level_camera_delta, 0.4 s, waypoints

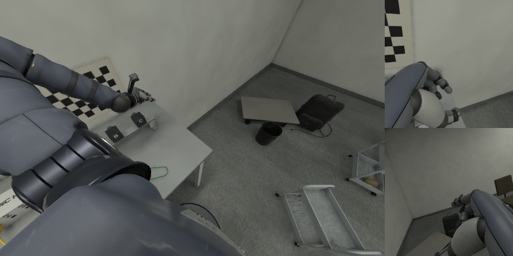R 524 238 111, 3 45 89, 91 -39 16, 72, tips 15 -12 123, 15 105 124, 6 43 75, -10 40 66, -21 39 60. L -217 439 531, 55 69 48, 65 0 -76, 16, tips 15 -25 124, 15 -69 126, 6 -43 74, -10 -41 66, -21 -39 60. Base. Head 34 53. Camera 693, 0 80 60, 100 0 0

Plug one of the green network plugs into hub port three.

R500500500500500500501t500500500i500500501m500500500r500500500l500500500 L499500499500500500499t500500500i500500500m500500499r500500500l500500500 B401500500 E500500
